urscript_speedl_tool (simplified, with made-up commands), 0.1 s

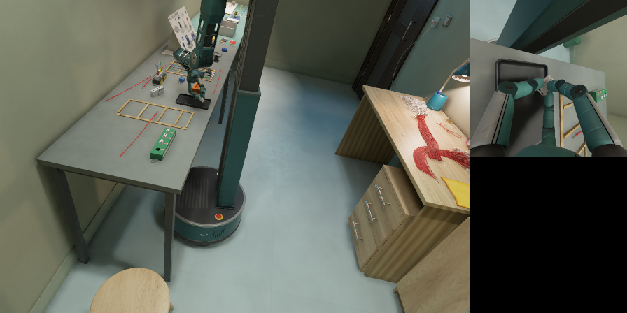R -69 758 1451, 43 63 -65, -55 -39 -74, 11, tips 0 -18 152, 5 3 151, -16 9 151. Base. Camera 1620, 10 62 78, 99 -16 0

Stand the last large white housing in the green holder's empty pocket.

speedl(in_tool([0.000, 0.000, 0.000, 0.00, 0.00, 0.00]), a=5)
rq_move(255)
set_thumb([0.000, 0.000, 0.000])
set_index([0.000, 0.000, 0.000])
set_middle([0.000, 0.000, 0.000])
set_base([0.000, 0.000, 0.00])
